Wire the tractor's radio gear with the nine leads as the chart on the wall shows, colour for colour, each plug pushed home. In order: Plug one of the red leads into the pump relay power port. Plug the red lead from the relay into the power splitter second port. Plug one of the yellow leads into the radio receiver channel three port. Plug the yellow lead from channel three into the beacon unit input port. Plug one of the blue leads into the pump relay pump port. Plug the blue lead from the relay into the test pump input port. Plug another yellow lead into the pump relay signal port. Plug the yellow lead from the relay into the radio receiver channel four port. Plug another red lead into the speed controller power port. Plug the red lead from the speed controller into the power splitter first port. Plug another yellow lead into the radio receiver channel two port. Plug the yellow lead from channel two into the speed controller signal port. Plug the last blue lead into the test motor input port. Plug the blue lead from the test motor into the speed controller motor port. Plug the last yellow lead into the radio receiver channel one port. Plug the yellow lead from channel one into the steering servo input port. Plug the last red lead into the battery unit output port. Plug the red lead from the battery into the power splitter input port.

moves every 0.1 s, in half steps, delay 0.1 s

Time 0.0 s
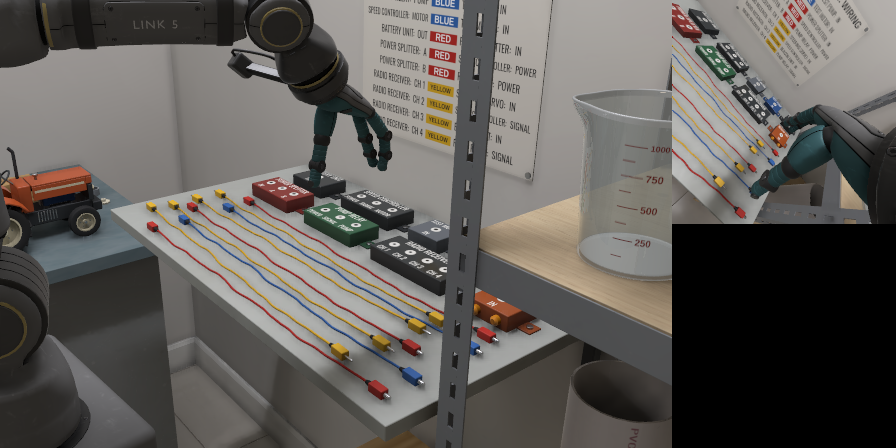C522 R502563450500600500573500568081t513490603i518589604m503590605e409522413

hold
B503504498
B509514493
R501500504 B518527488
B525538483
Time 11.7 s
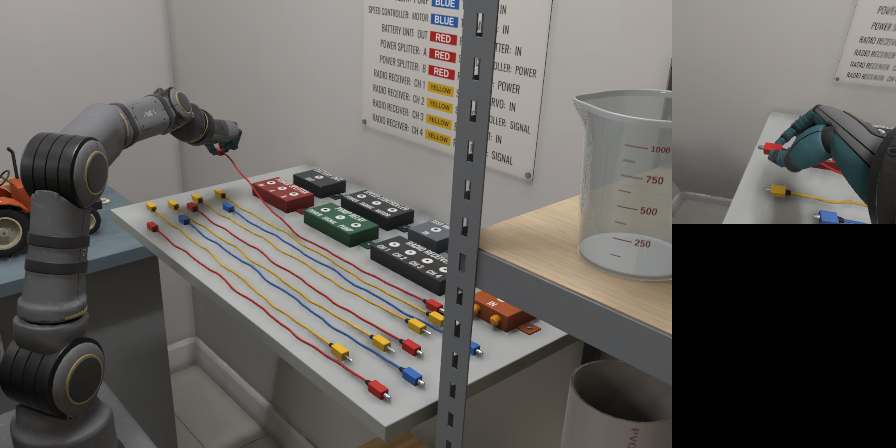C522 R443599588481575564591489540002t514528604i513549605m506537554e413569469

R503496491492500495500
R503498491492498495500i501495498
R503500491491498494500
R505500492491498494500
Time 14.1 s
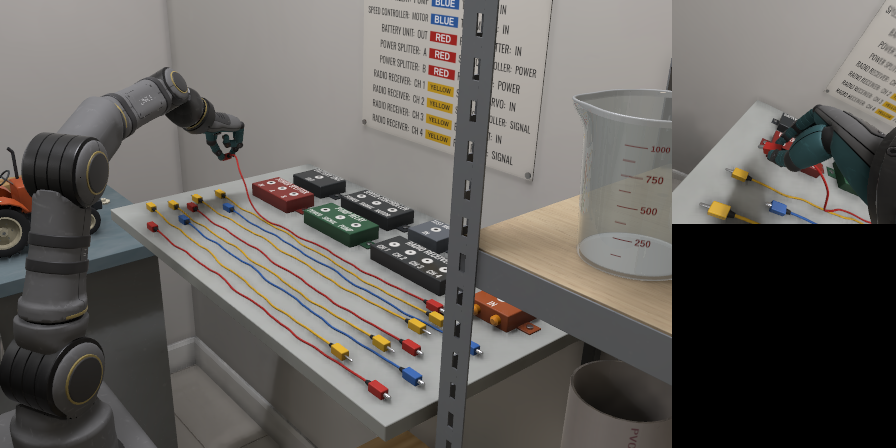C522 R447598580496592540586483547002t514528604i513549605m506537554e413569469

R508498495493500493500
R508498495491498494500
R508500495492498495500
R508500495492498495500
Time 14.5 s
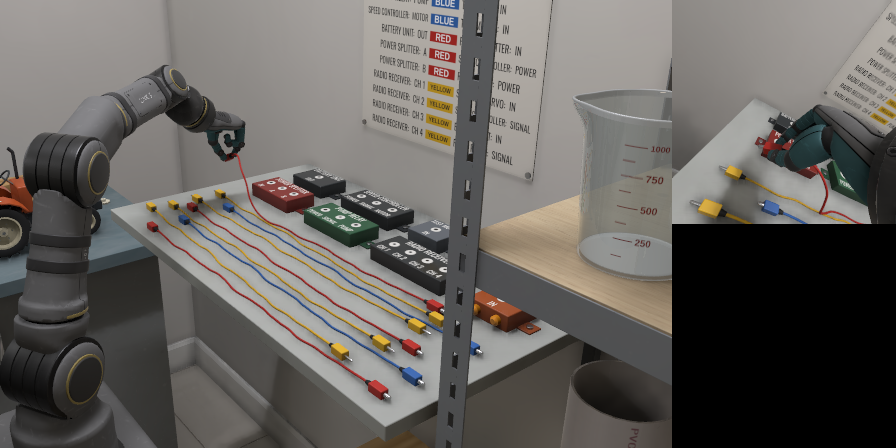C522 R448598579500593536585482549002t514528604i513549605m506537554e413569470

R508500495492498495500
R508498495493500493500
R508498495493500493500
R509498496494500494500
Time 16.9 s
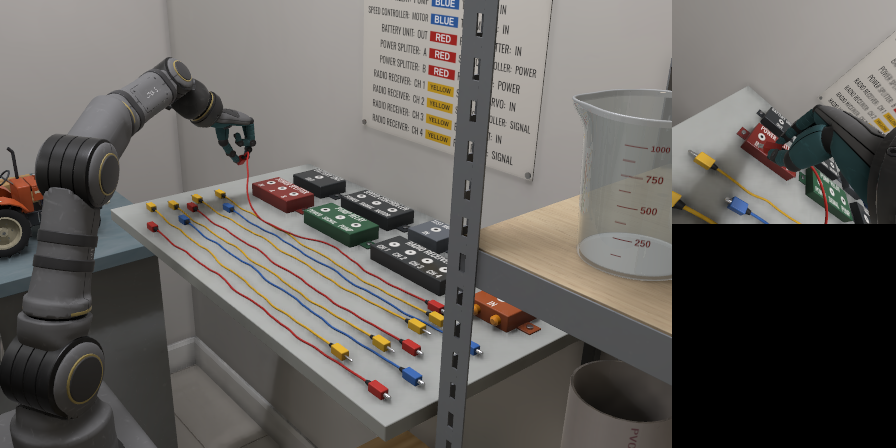C522 R454598576512598519581480555002t515529604i513549605m506537554e415571475

hold
R503498498498500497500
R508498497495500496500
R508498497494500494500
R509500496492498495500
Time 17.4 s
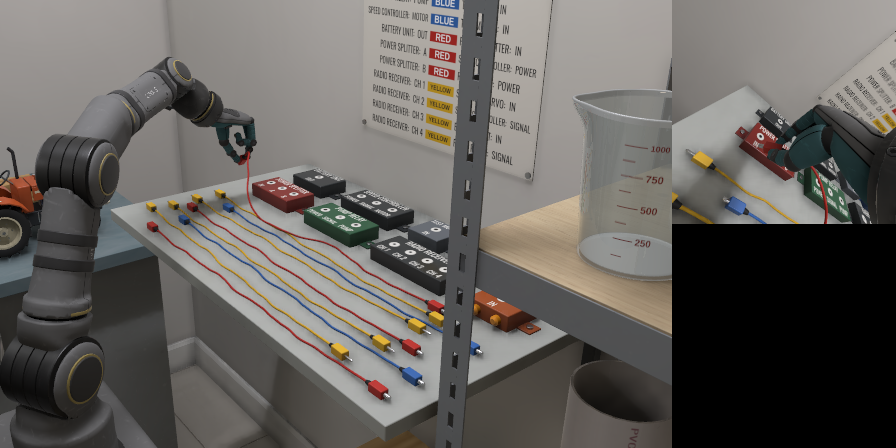C522 R455598576513598517581479555002t515529604i513549605m506537554e415571475

R508500497492498495500
R511500498492498495500
R511498498493500493500
R511498498493500493500
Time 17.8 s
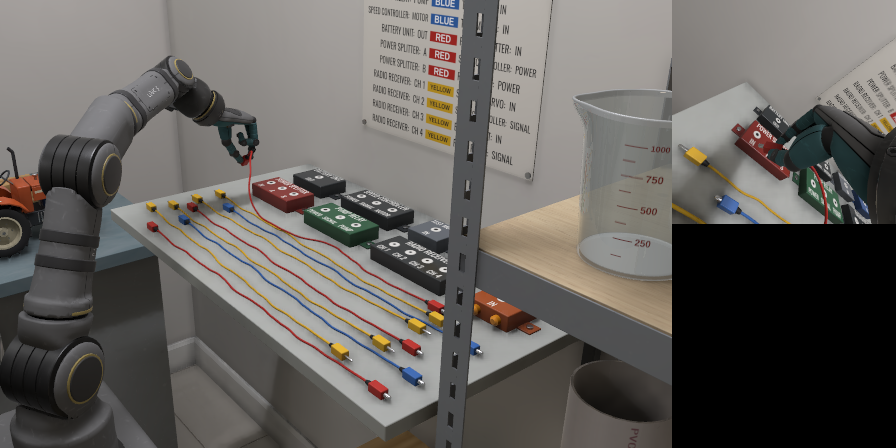C522 R456598576516598513580480557002t515529604i513549605m506537554e415572477

R509498499493498493500
R509500499492498495500
R509500499492498495500
R511500498492500495500
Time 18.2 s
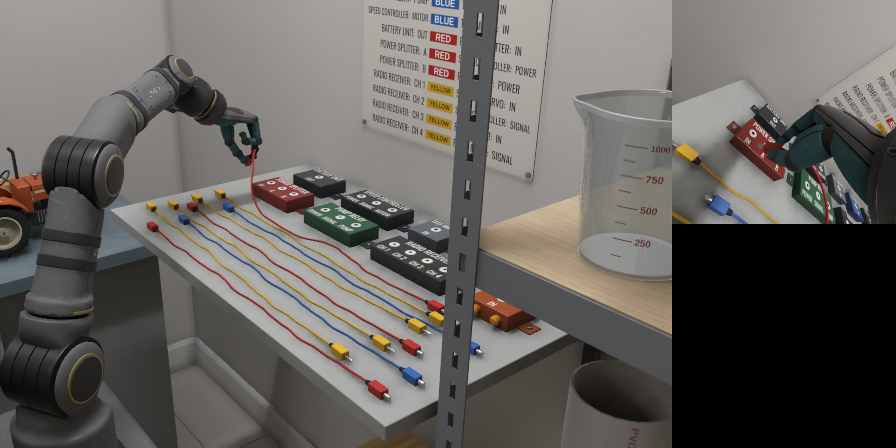C522 R458598575520598509579479558002t515529604i513549605m506537554e416573478

R509498496494500494500
R509498496494500494500
R511500498491498494500
R511500498491498494500
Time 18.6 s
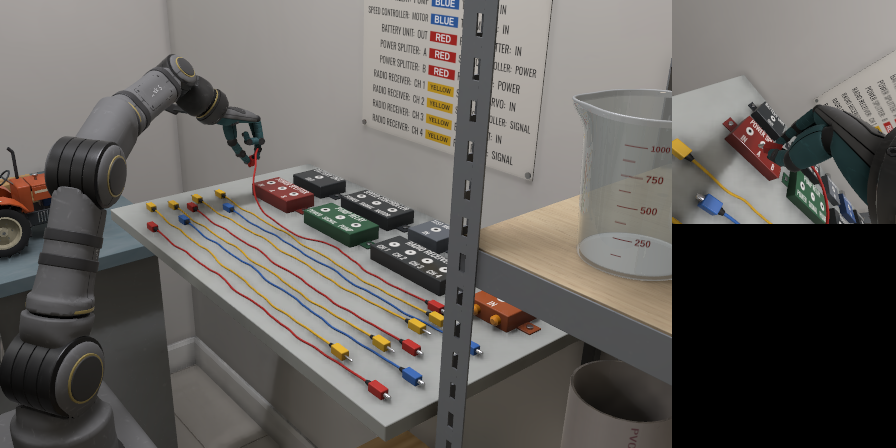C522 R459598575523597505578479559002t515529604i513549605m506537554e416574479

R511500498491498494500
R511498498494498494500
R509500499494498494500
R509500499494500494500
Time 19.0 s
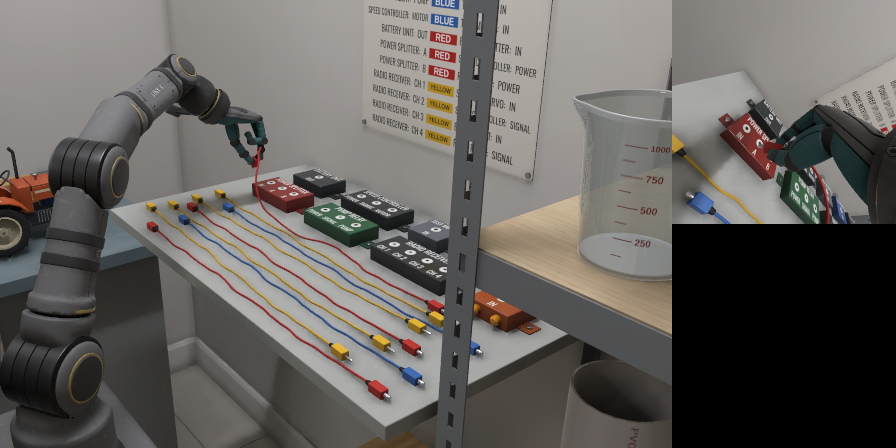C522 R461598575527596500576479561002t515529604i513549605m506537554e416574481

R509500499492500495500
R511498498491500494500
R511500498491498494500t499506498
R511498498494498494500
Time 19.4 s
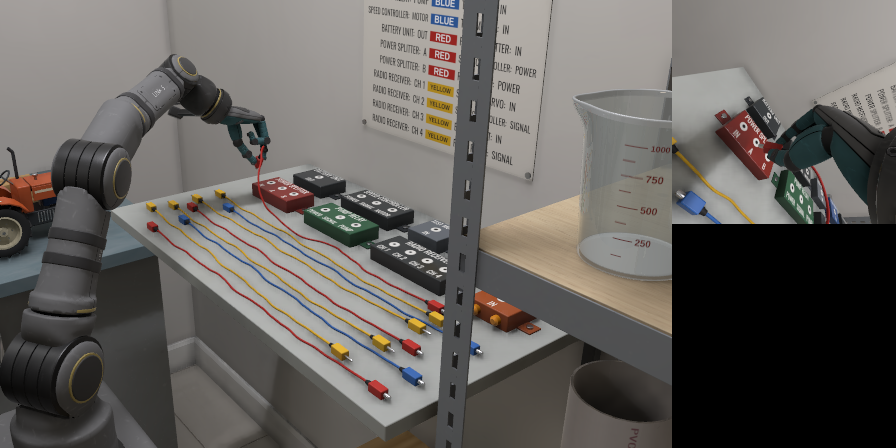C522 R463598574530595496575479562002t515529604i513549605m506537554e417575483

R509500499494498494500
R509500499492500495500
R509500499491500494500
R511500498491498494500
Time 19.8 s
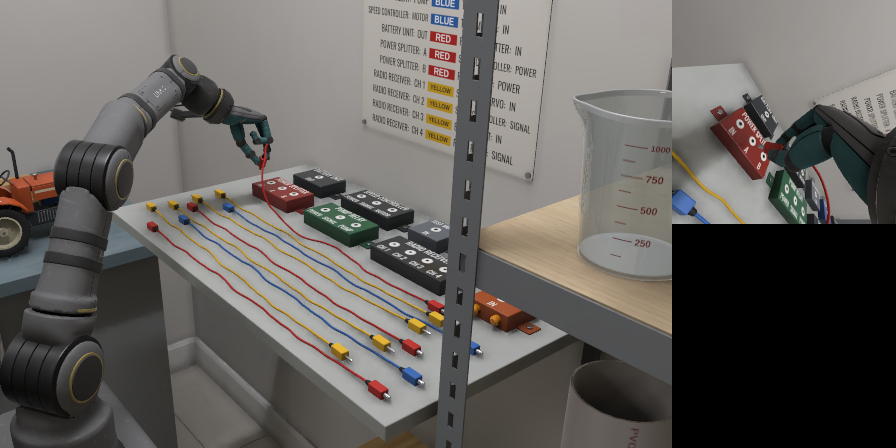C522 R464598574533594492574480564002t514529604i513549605m506537554e417576484

R511498498494498494500
R511500498494498494500
R511500498494500494500
R509500499491500494500
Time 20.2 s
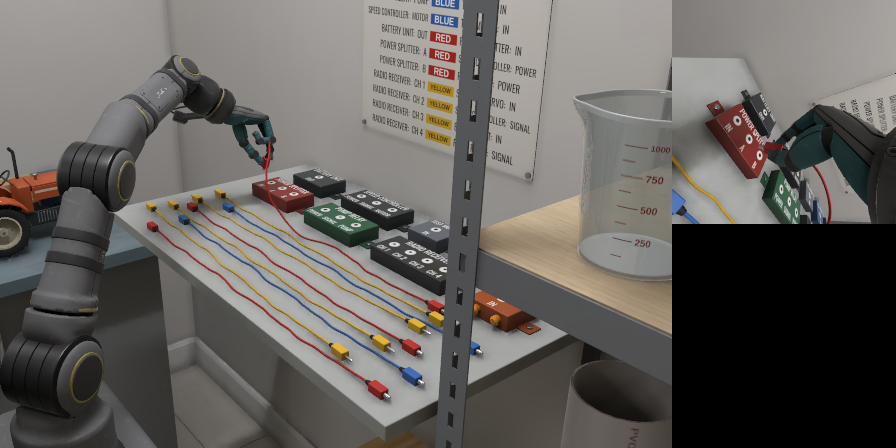C522 R466598574537592488573480566002t514529604i513549605m506537554e417577485

R509498499491498494500
R509498499492498495500
R512500500494498494500
R512500500494500494500
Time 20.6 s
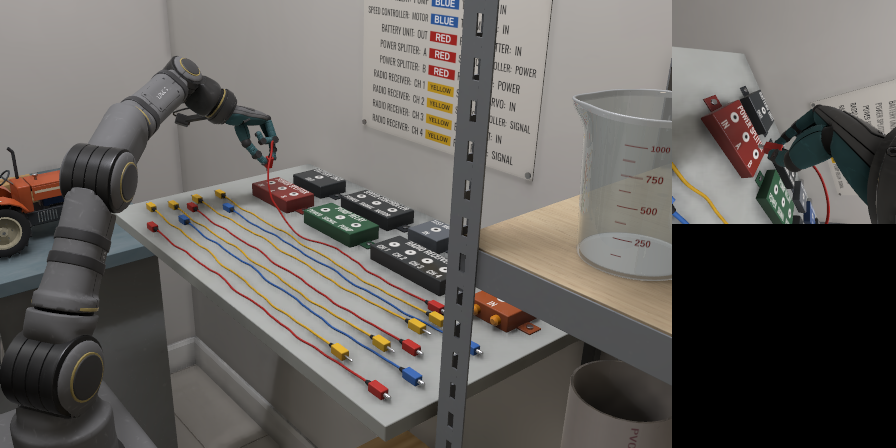C522 R467598574540590484571481567002t514529604i513549605m506537554e417578487

R511500498493500493500
R509500499491500494500
R509500499492498495500
R511500498492498495500
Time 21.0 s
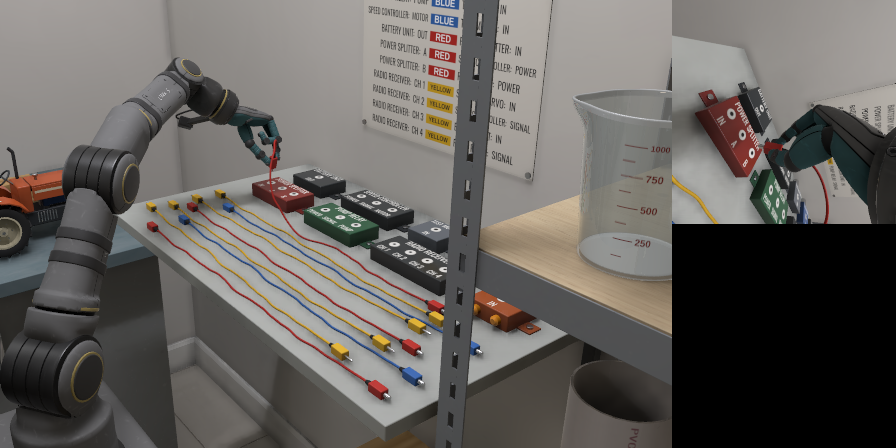C522 R469598574543588480571481568002t514529604i513549605m506537554e418580489

R511498498494498494500
R511498498493498493500
R509500499494498494500
R509500499492500495500
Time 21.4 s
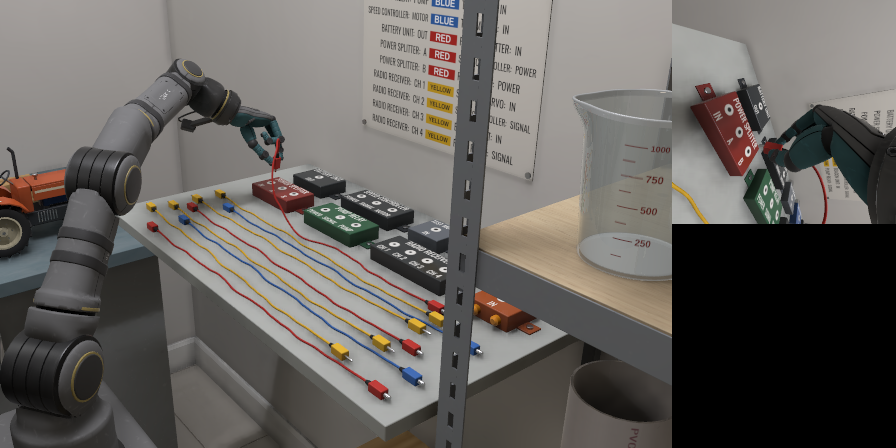C522 R470598574547585477569481570002t514529604i513549605m506537554e418580489

R511500498492500495500
R511500498491500494500
R511500498493498493500
R509500499493498493500
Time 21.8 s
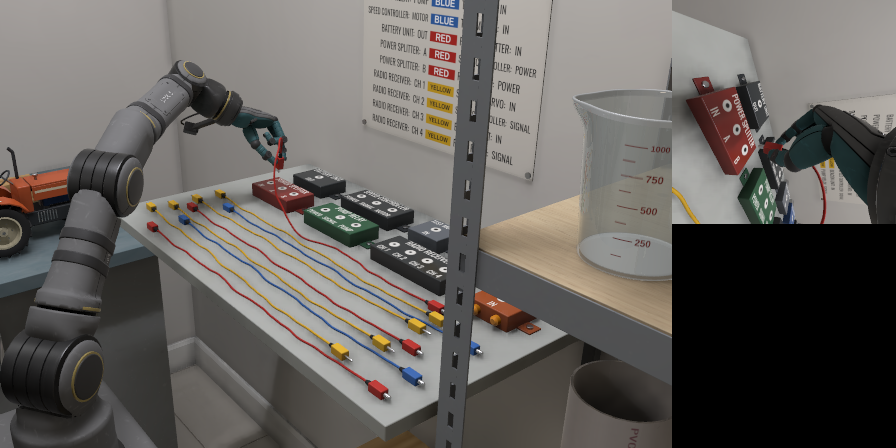C522 R472598574549583473568483571002t514529604i513549605m506537554e418582491

R510500501492498495500
R509500499492500495500
R511500498492500495500
R511498498494498494500
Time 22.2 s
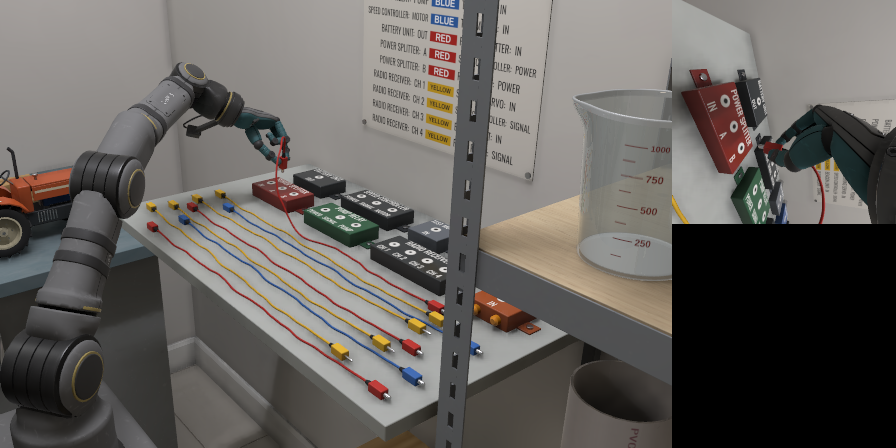C522 R473598574552580470567484572002t514529604i513549605m506537554e418583492

R511500498493498493500
R509500499491498494500
R509500499491498494500
R510500501492498495500
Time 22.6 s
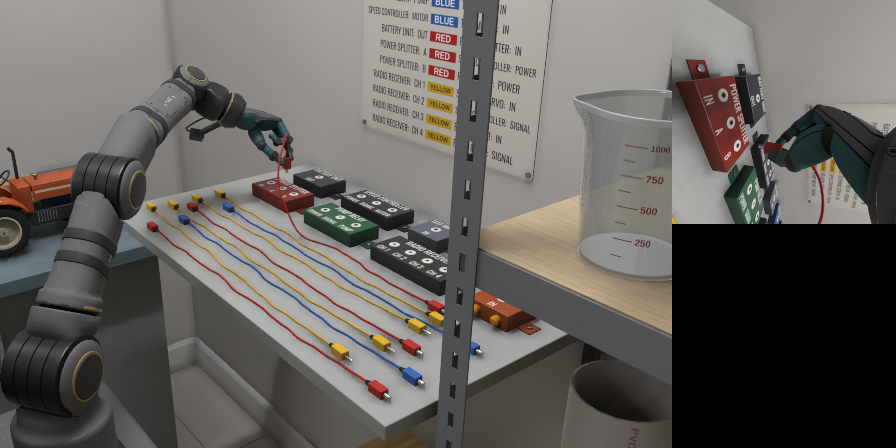C522 R475598573556576466566484574002t514529604i513549605m506537554e418584494

R511500498494500494500
R511502498494500494500
R511512498494500494500
R511520498492498495500
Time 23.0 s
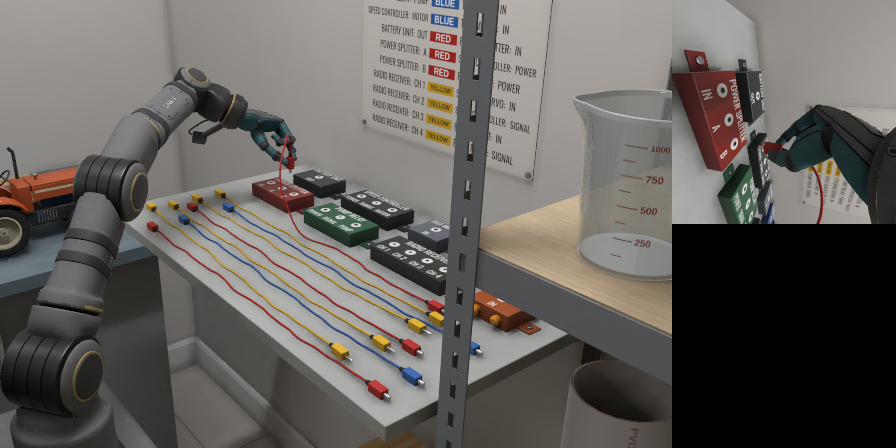C522 R477599573558573464565485575002t514529604i513549605m506537554e418585494

hold
R504508499
R502502499
hold
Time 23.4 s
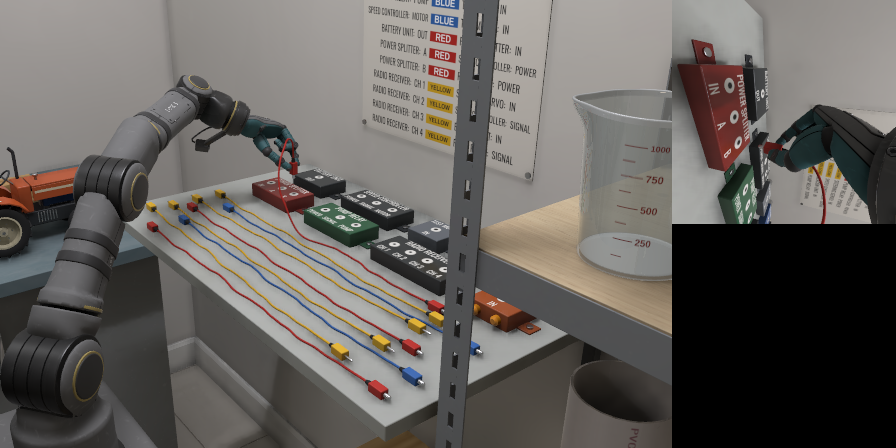C522 R478601573560571462564486576002t514529604i513549605m506537554e418585494

hold
hold
R503518498498500497500
R506534498495500496500
R504538499
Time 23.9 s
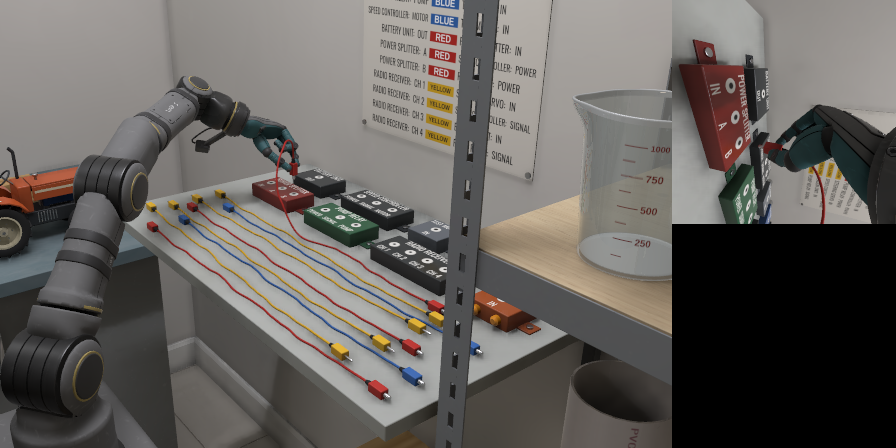C522 R478603573560570462564486576002t514529604i513549605m506537554e418584494

R504530499
R502516499499500498500
hold
hold
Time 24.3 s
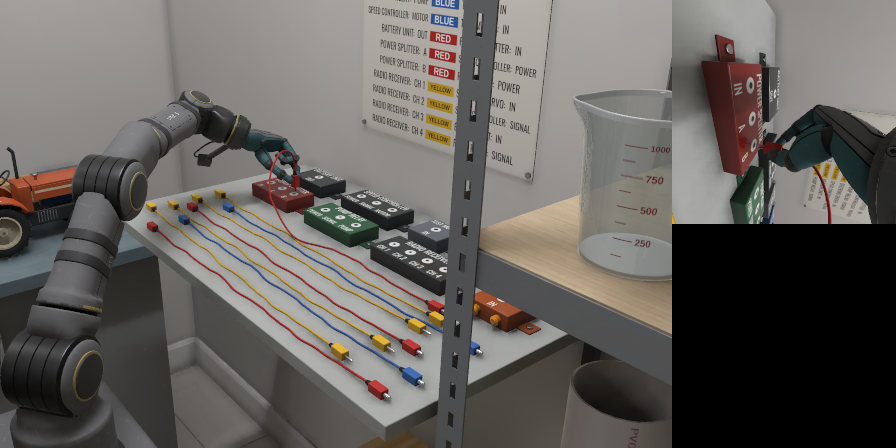C522 R478608573561568460564487576002t514529604i513549605m506537554e418584494

hold
R499500498t500509498i502490497
R496502498499500503500t500511497i502488496m500501499
hold
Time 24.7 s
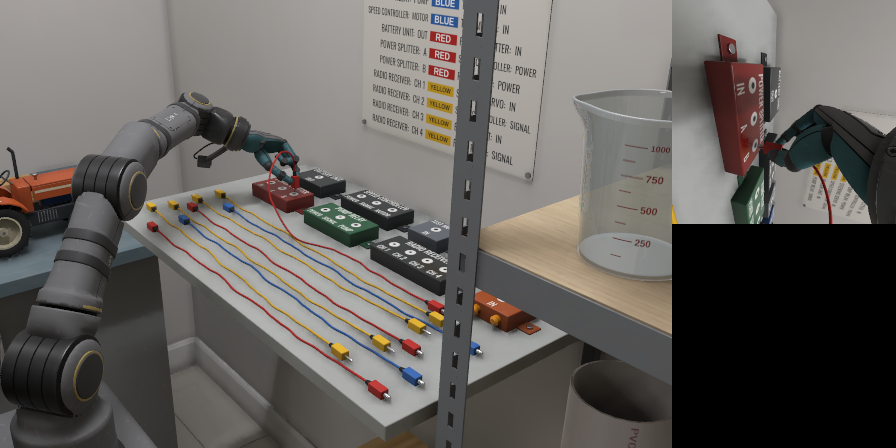C522 R478608573561568460564487576001t514529604i514549605m506537554e418584494

R499504498
R502508499m500500499
R502510499
R502508499t500513495i502487495
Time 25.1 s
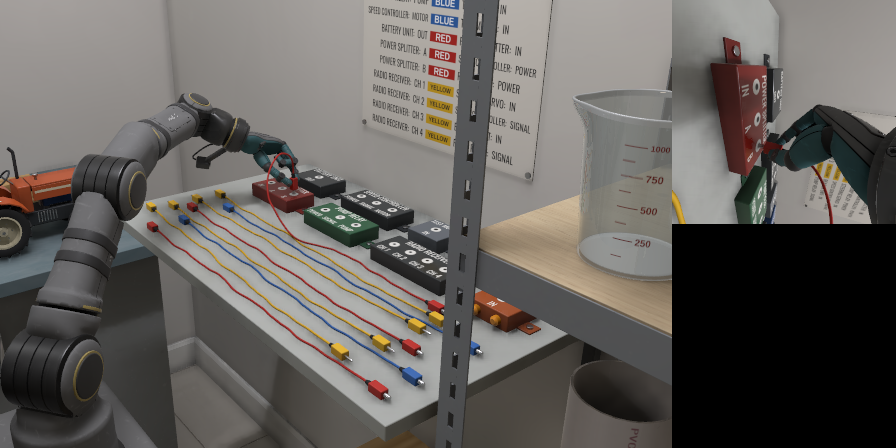C522 R477609573561569460564488576002t514529604i513549605m506538553e418584494

Rt501513496
Rt502515495i503485494
Rt502517493i503482492
Rt503520492i504480491
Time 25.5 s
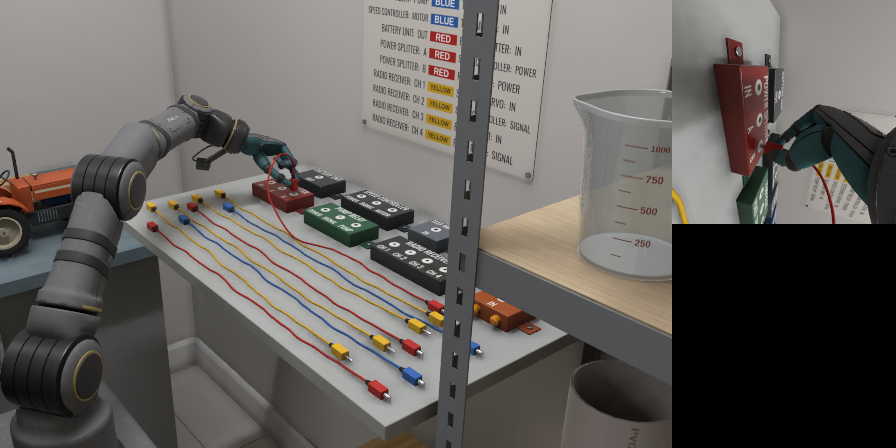C522 R477609573561569460564487576001t514530604i516549605m506538553e418584494

Rt503522490i502477488
Rt505523489i500475486
Ri503477488
R503502498t506517493i503482492
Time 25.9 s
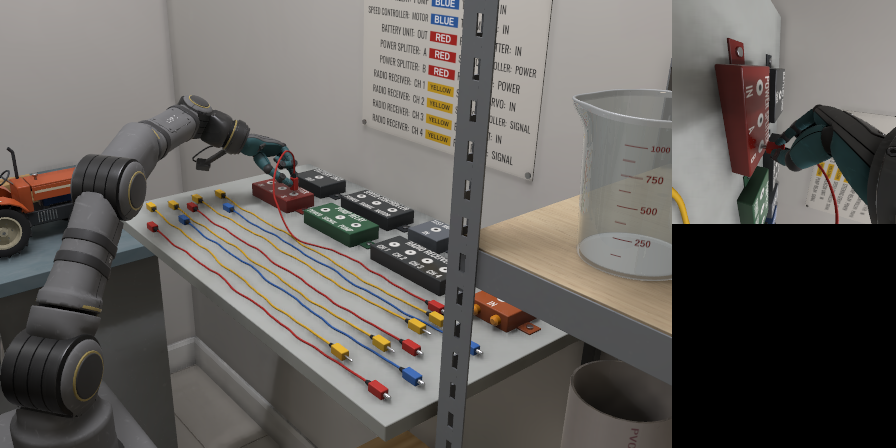C522 R477610573561569460564488576000t512531603i514547605m506538553e418584494

R502506496t506513496i502487495
R502510496t506515494i503484493
R502514496t506518492i504481491
R502518496t506521490i504479489
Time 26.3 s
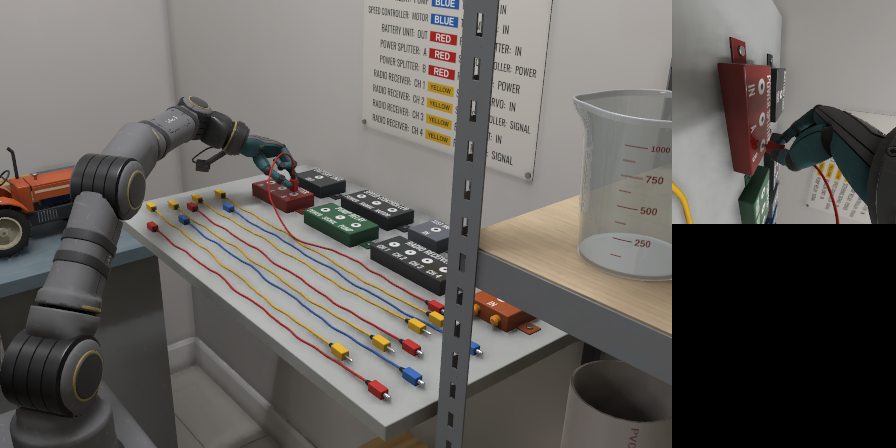C522 R477610573561569460564487576000t513531604i513548605m506538553e418584493

R504520495t506523489i505477488
R504522495
R505524497
R505526497t507521490
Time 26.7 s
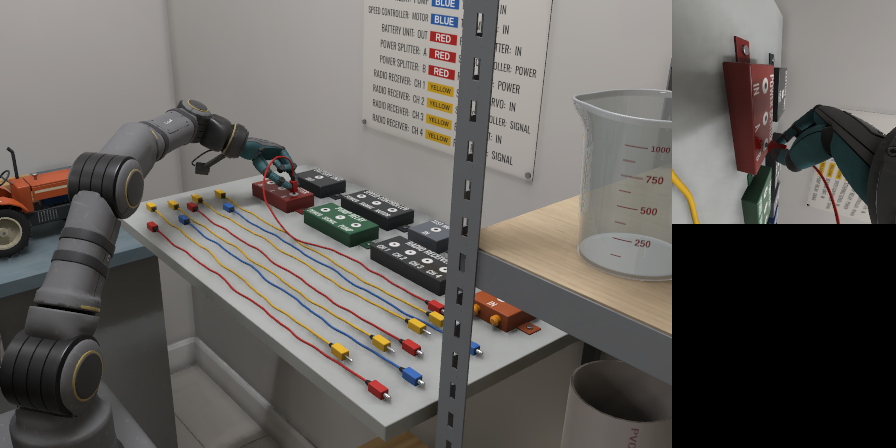C522 R477611572561568461564486576000t512532603i513550605m506538553e417583493

Rt504522490i505474487
hold
hold
hold
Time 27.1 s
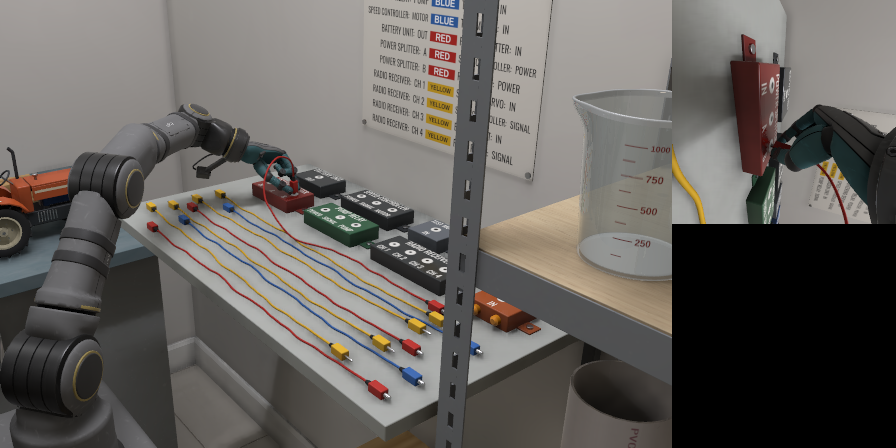C522 R477613572561568460564487576000t513532603i513550605m506538553e418583493

R503504498500500500500t502519492i505476489
R503500498t501509497i502488496
R503498498t500499500i500501500
R503498498
R506488501t500499500i500501500
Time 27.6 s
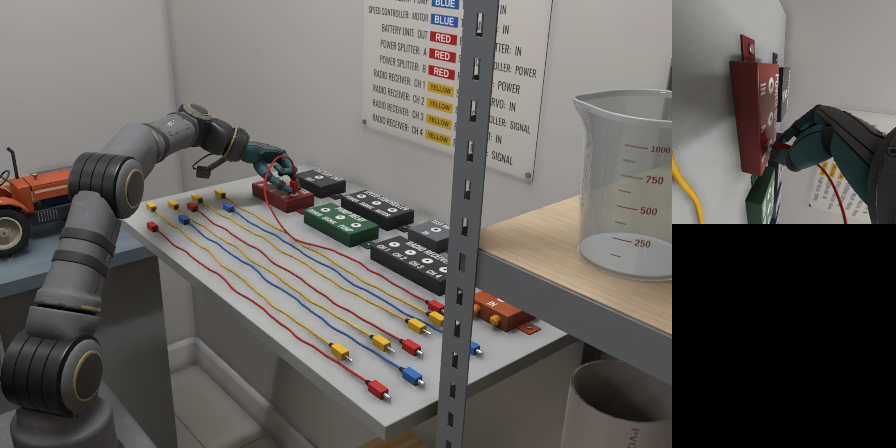C522 R477613572561568460564487576002t513531603i513552606m506538553e417583493

R507480503t500498500i500501500
R505480504t500497500i500503500
Rt500497499i500503499
hold
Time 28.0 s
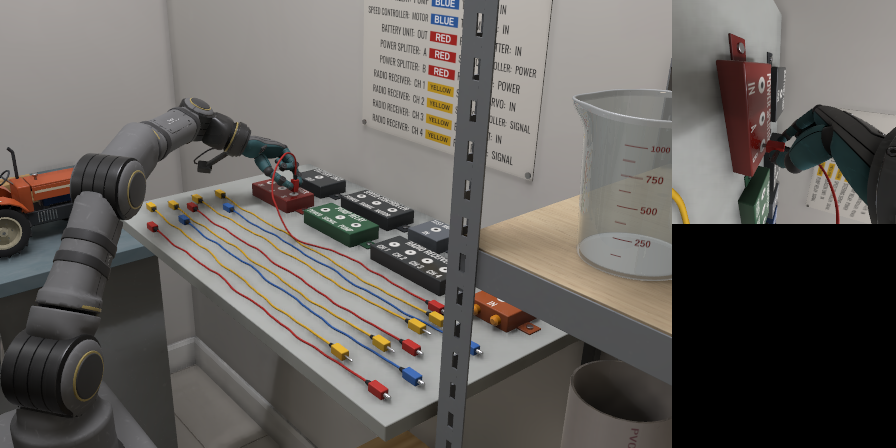C522 R478610573561568460564487576006t513528603i513555606m506538553e418584493

Rt500498501i500501500m500499502
Rt500497501m500500505
Rt500498502i500499501m500499509
R502498499t500502501i500495500
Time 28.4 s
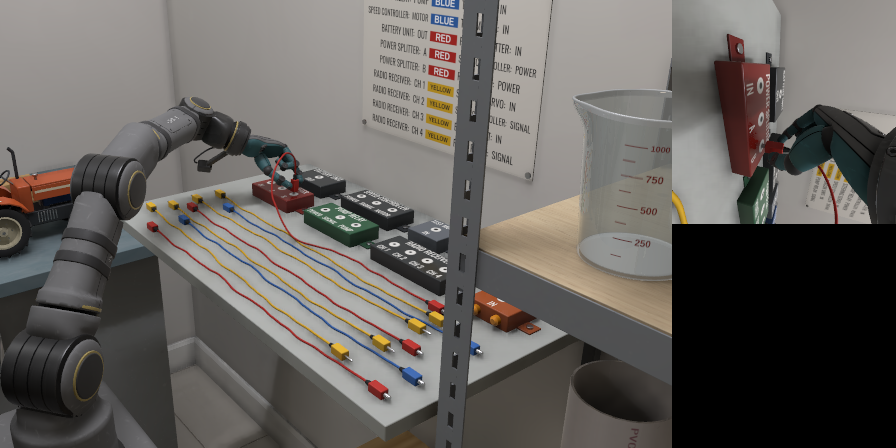C522 R478610573561568460564487576009t513525604i513556606m506537557e418584494

R503496501i500494500
Rt500505500i500493499
Rt500505500i501494500
Rt500501500i500496500
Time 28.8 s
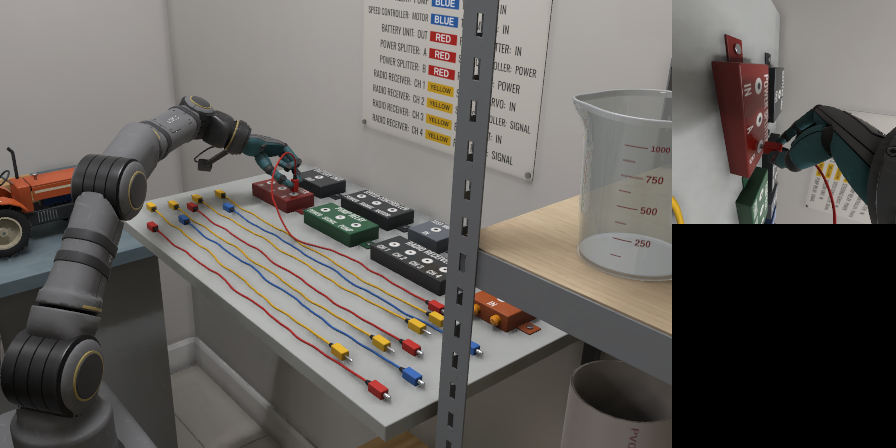C522 R478610573561568460564487576003t513528605i513550606m506537562e418584494

Rt501510497i502490497m500500499
R501504497t502519492i503480491m500500497
R501508497t503526487i505475486
R501512497t503525488m500500497
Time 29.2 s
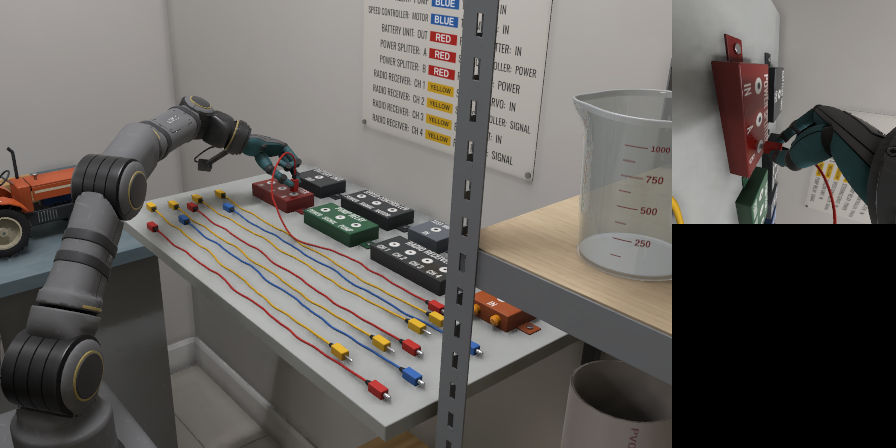C522 R478610573561568461564487576000t512531604i518548606m506537560e418584494

R499516496t505524489i501474486m500500497
R499518496
R499520496t509524490m500500497
R499522496
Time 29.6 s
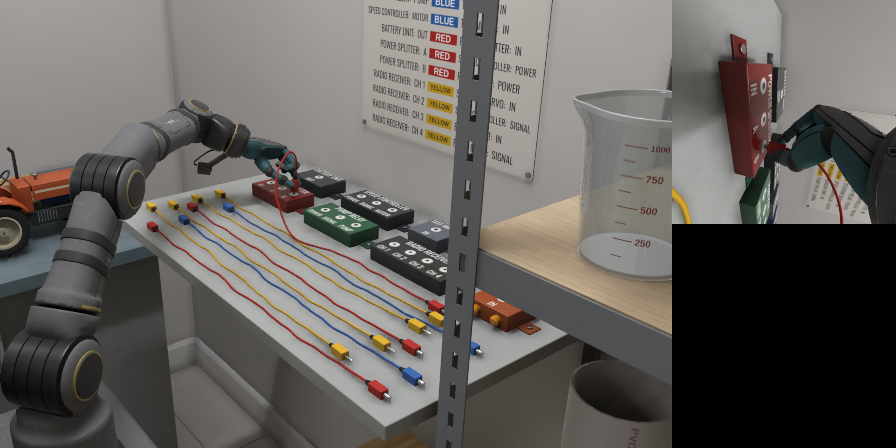C522 R478611573562568461564486576000t509532603i513549605m506537557e418583493

R501524497
Rm500500498
Rt508523489
hold
